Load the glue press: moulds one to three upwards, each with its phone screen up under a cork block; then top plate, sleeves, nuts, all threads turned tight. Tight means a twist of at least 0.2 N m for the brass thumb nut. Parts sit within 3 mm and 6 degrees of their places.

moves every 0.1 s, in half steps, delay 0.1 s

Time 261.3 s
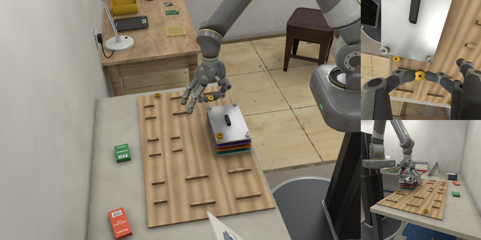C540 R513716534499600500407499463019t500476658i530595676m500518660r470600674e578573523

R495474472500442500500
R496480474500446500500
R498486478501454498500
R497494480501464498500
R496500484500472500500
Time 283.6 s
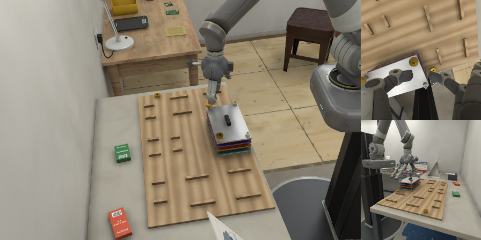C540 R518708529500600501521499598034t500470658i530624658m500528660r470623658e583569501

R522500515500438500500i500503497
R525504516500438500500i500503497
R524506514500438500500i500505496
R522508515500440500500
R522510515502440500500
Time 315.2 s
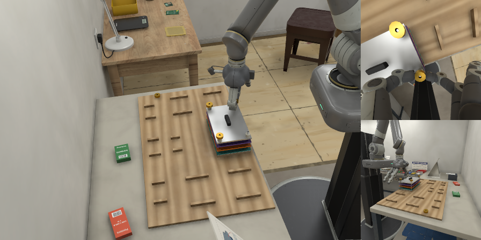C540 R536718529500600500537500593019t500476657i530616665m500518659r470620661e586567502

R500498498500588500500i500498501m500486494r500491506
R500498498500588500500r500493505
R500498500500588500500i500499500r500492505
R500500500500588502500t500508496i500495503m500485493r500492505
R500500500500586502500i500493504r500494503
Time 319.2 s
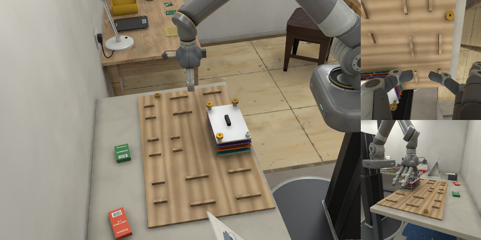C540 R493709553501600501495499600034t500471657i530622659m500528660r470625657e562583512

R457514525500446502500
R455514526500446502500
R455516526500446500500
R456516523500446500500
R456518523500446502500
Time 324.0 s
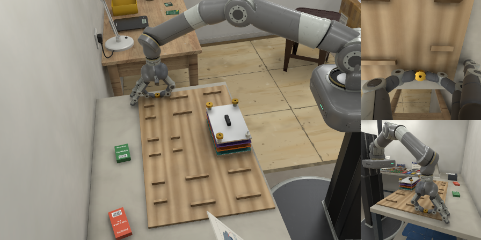C540 R456739574498600500401498488021t500475657i530608670m500520660r470609669e541628542

R501478498500498500500i500495503m500493497
R508466492500492500500r500498501
R515458486500486500500i500496502r500498501
R521452478500478500500i500496502r500497502
R531452469500468498500
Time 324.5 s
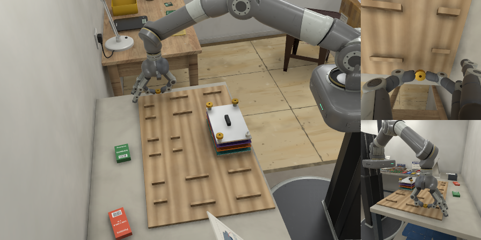C540 R458731572497600500402497480021t500475657i530602673m500520660r470605672e543621541

R540454461501460498500i500496502
R542458454500456498500
R545462451500454498500r500501499
R548468453500452498500
R548472453500452498500
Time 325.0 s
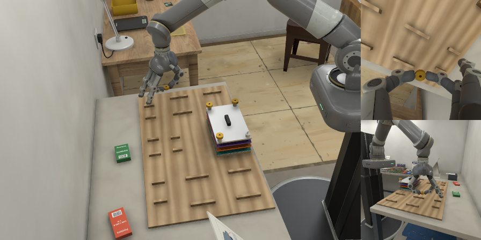C540 R469719560498600499418498443021t500475657i530598675m500520660r470602673e552602538

R548476453500452498500i500498500r500498501
R547478451500452498500
R547480451500450500500i500498501r500497502
R547482451500450500500
R547484451500452498500
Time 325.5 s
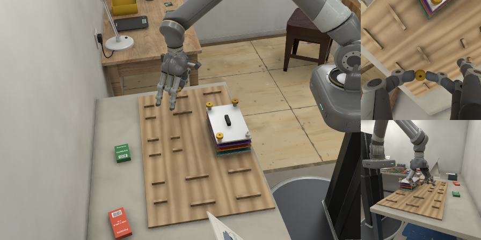C540 R483713547498600499454498411021t500475657i530596676m500520660r470601674e562588535

R547484451500452498500i500498500r500500499
R549486450500450498500
R549488450500450498500
R547488451500452498500r500496502
R547488451500452498500
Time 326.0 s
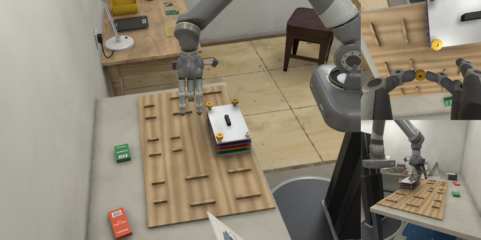C540 R496709533500600499501499400021t500475657i530594676m500520660r470600674e572579532

R549490450500450500500
R549492450500450500500
R549492450500450498500
R549492450500450498500
R547494451500452500500
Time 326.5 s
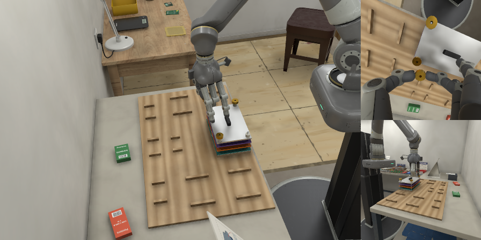C540 R510707519500600499548499412021t500475657i530594676m500520660r470596676e582572528

R547496451500450500500
R549496450500450498500
R549496450500452498500
R549498450500450500500
R549500450500450500500
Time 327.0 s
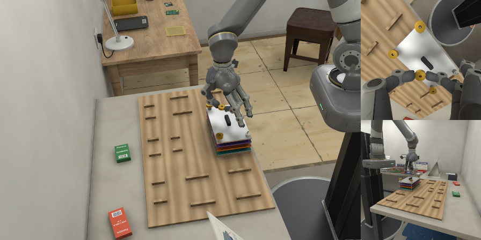C540 R523706505500600500583500445021t500475657i530594676m500520660r470596676e590567524

R547500451500450500500
R547502451500452498500
R548504453500454498500
R543506456498456500500
R538508462498462500500
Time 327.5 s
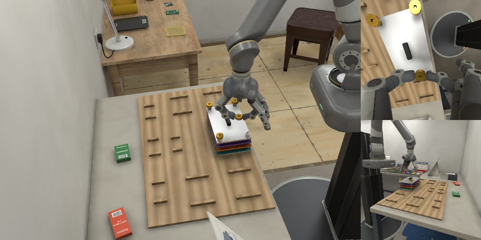C540 R536706491500600501599500489021t500475657i530594676m500520660r470596676e596564519

R530510470500470498500
R521512478500478498500
R513514486498486500500
R508516492498492500500
R503514497
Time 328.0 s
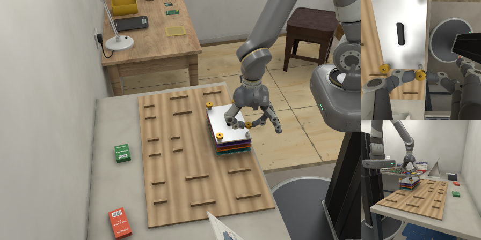C540 R543710485500600500599500512021t500475657i530594676m500520660r470596676e596563518

R500510500
hold
R500502500
hold
hold
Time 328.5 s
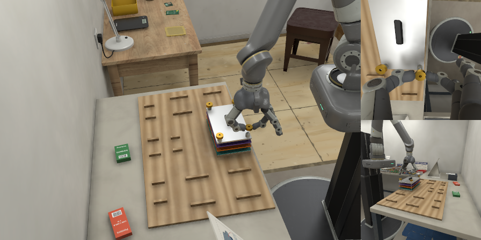C540 R543712484500600500599500513021t500475657i530594676m500520660r470596676e594564518

hold
hold
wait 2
R499504502
R499506502
R498506500
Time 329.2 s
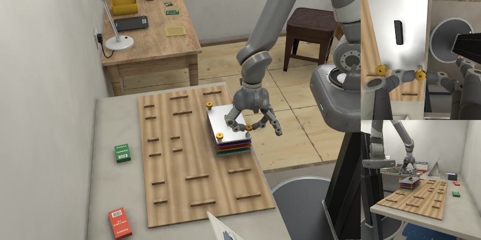C540 R543712485500600500599500513021t500475657i530594676m500520660r470596676e593565518

R498508499
R500510500502498500500
R500510500
R500508500500500500500
R500508500
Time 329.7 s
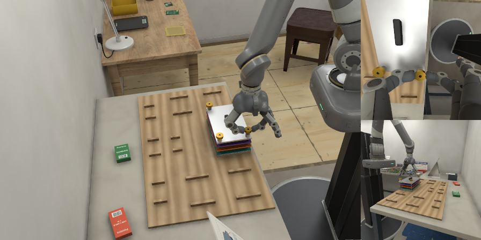C540 R543715485500600500599500513021t500475657i530594676m500520660r470596676e590566519

R500506500
R500504500
R500502500
R500502500
R500504500
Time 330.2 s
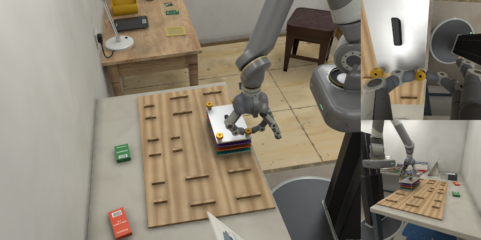C540 R543716485500600500599500513021t500475657i530594676m500520660r470596676e589567519

R500504500
hold
hold
R500502500500546500500
R500502500500592500500t500505499m500492497r500499500
R500502498500606500500
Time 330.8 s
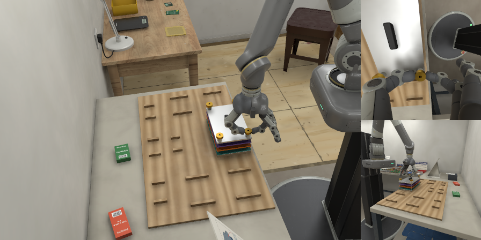C540 R543716485500600500599500489021t500476657i530594676m500520659r470596676e589566518

R498502500500608500500
R498504500500608500500t500505498
R498502499500608500500
R498502500500606500500
R498504500500608500500
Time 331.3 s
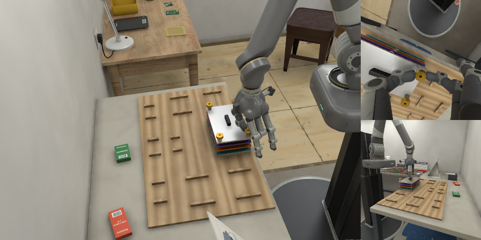C540 R543716484500600500542500409021t500476657i530594676m500520660r470595676e591565511

R498502500500608500500
R498502500500608500500
R498502500500608500500
R498502500500600500500t500503499m500493498
R498502500500562500500t500501499m500498499
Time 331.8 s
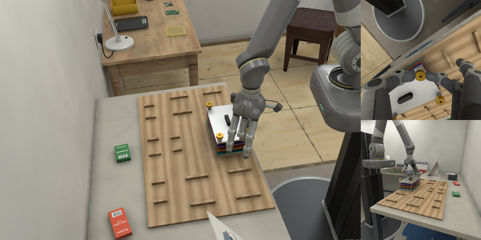C540 R542716484500600500445500417021t500476657i530594676m500520659r470595676e592564505

R498502500500522500500t500499500m500501500
Rt500498500m500502500
Rt500497500m500503500
Rt500497500m500503500
Ri500504498m500503500r500504498
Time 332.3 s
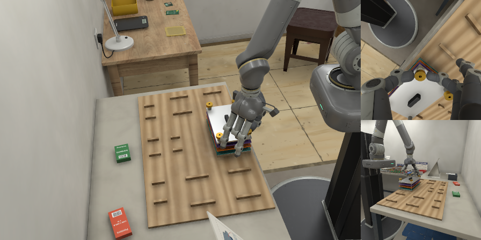C540 R542717484500600500430500428026t500473657i530594676m500523660r470595676e592564504

Rt500499500i500510495r500510495
Ri500516492m500502500r500517491
R500500500500492500500t500500501i500520488r500516490
R500500500500456500500r500516489
R502502500500420500500i500512491r500513490
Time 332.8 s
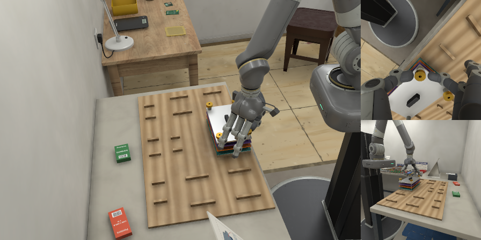C540 R542717484500600500436500423031t500472657i530613666m500526660r470612667e592564504

R502502500500404500500i500508494r500510492
R500500500500400500500i500506495
R500500500500400500500i500504497
R502500500500400500500
R502500501500400500500r500501499
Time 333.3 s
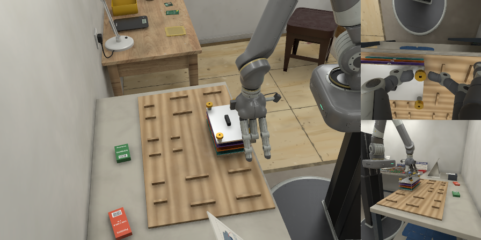C540 R542717484500600500523500403031t500472658i530624657m500526660r470624658e591565508

R502502501500402500500
R500502500500402500500
R500500500500400500500
R500500502500402500500
R500500502500408500500t500504500m500496500
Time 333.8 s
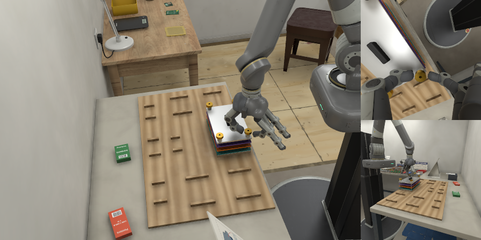C540 R543717484500600500593500464031t500472658i530625657m500526660r470625657e589566515

R500500500500444500500t500505500m500495500
hold
Rt500499500m500495500
Rm500499500
Rt500501499i500498502m500497499r500498502
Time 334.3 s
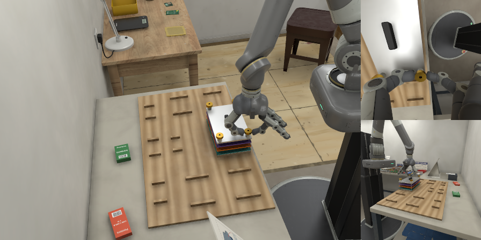C540 R543717484500600500600500497024t500474658i530625657m500521660r470625657e588567518

R500500500500508500500t500504498i500493506m500494497r500493506
R500500500500544500500t500505497m500493496r500493506
R500500500500582500500t500505498i500492506r500492506
R500500498500598500500t500505498i500492506m500492497r500492506
R498500499500600500500i500492506m500493498r500492506
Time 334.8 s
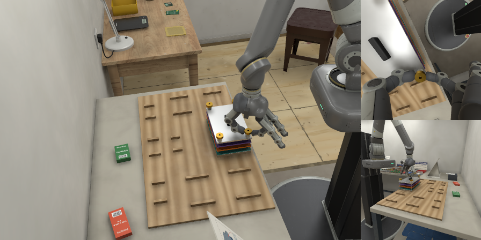C540 R543717484500600500590500456020t500476657i530616664m500519659r470616664e589566516

R498500499500600500500t500505499i500492505r500492505
R500498498500600500500i500492505r500492505
R500500500500598500500i500492505m500492497r500492505
R498500500500598500500t500505498i500492505r500492505
R498500500500598500500r500492504
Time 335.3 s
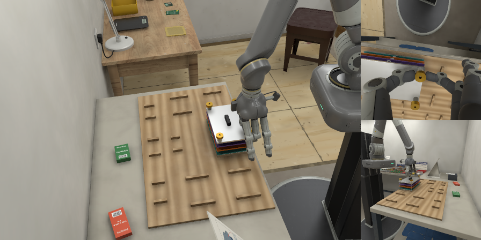C540 R543717484500600500515500401019t500476657i530604672m500519659r470604672e590565509

R498500500500598500500
R498500500500600500500i500499500r500496502
R498500500500592500500t500504499m500494498r500498501
R498500500500556500500t500501499m500498499r500501500
R500500500500520500500t500499500i500501500m500501500r500502499
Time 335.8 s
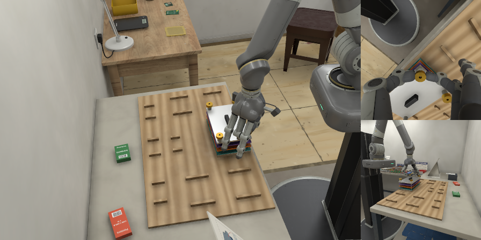C540 R542717484500600500432500426020t500476658i530599675m500519660r470597676e592565504

Rt500498500m500502500
Rt500497500m500503500
Rt500496500m500504500
hold
Rt500498500i500510494m500503500r500511494
R500500500i500513492m500502500r500516490
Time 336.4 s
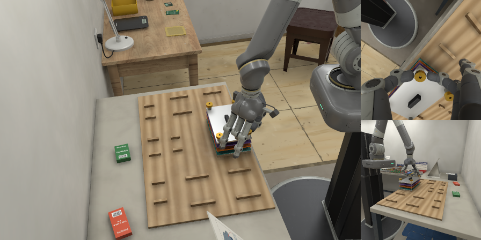C540 R542717484500600500430500429028t500472657i530600675m500524660r470599675e592565503

Ri500513492r500516490
R500500500500480500500i500510493r500515489
R500500500500440500500i500506495r500511492
R500500500500408500500i500505496r500507494
R502500500500398500500i500505496r500503497
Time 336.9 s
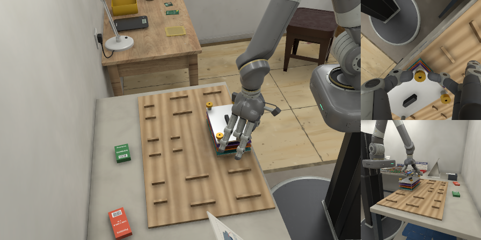C540 R542717484500600500447500415031t500471657i530615665m500526660r470621660e591565505

R502500501500398500500r500502498
R500500502500398500500t500501500i500505496r500505496
R500500500500398500500i500505495
R500500500500398500500i500505496r500502498
R502500501502398500500i500505496
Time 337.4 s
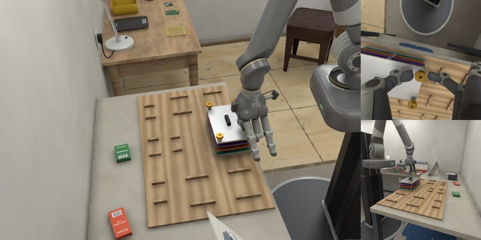C540 R543717484500600500541500409031t500472657i530621661m500526660r470624657e590565510

R502500501500400500500
R500500500500400500500i500503497
R499500502500398500500i500501499
R500500500500418500500t500505500m500495500
R500500500500462500500
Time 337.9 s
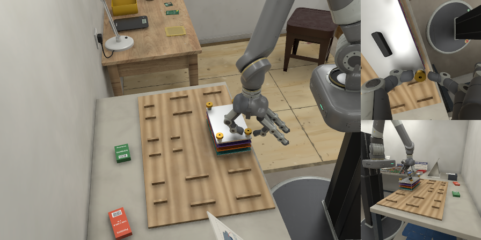C540 R543717484500600500599500485031t500472657i530625657m500526660r470625657e588567517

Rm500495500
Rt500500501m500495500
Rt500498500m500499500
Rt500500499i500498502m500497498r500498501
R500500500500520500500t500503498i500493506m500495497r500494505
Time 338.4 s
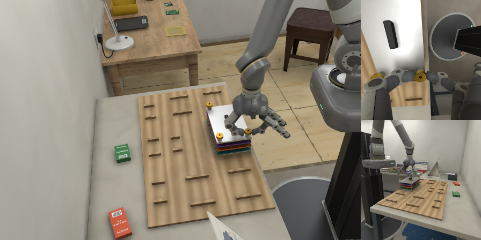C540 R543717484500600500600500501022t500475658i530625657m500520660r470625657e588567519

R500500500500562500500t500505498m500492496r500493506
R500500498500592500500i500493506r500492506
R500498498500600500500t500505499i500492506m500492497r500492506
R498498499500602500500i500492506r500492506
R498500499500602500500t500505498i500492506m500492497r500492505
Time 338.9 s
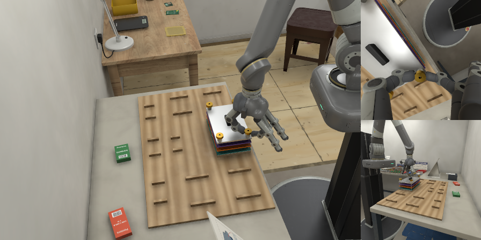C540 R543717484500600500583500444020t500476657i530616664m500519659r470615665e589566514

R498500500500602500500t500505498i500492505r500492505
R498500500500600500500i500494504r500492505
R498500500500600500500i500497502m500491496r500492505
R498500500500602500500i500497502r500492504
R498500500500600500500i500498501
